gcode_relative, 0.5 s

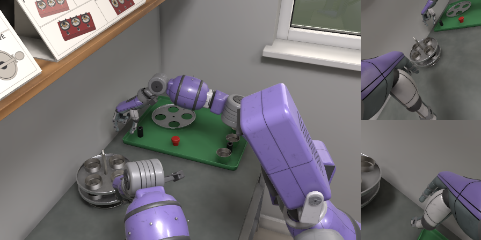R 610 -535 113, 15 16 -98, 98 -12 13, 23, tips 16 20 124, 15 74 125, 6 43 74, -10 40 66. L 515 -43 226, 0 0 -100, -50 86 -1, 66, tips 15 8 124, 15 -102 125, 6 -44 74, -10 -40 66. Base. Camera 400 629 952, 0 -82 -57, -100 0 0

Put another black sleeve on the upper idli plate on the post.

T1 G91 G1 X-30.8 Y-63.7 Z-15.8 A9.3 B1.8 C-17.4 S23.0
T2 G91 G1 X0.0 Y0.0 Z0.0 A0.0 B0.0 C0.0 S66.1
